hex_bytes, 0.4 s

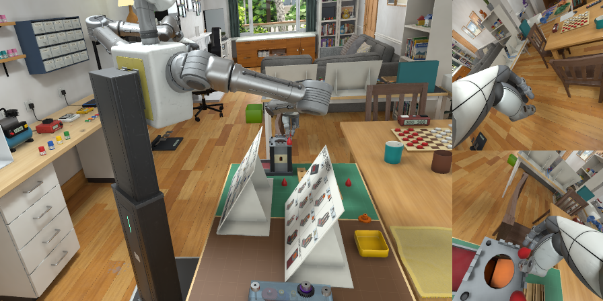R 253 596 1476, -1 100 -9, 40 8 91, 33, tips 15 26 134, 25 75 135, 7 75 135, -11 43 71. L -201 280 1841, 0 100 0, -82 0 -57, 12, tips 16 -37 134, 26 -65 136, 7 -65 135, -11 -44 71. Base. Camera 769, -3 40 91, 100 8 0

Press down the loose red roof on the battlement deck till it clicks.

7D876E6057D680F68CAEF8008008008008008008008008008008008007FC7FE802800800800E19800800800800800800800800800800800800800800800
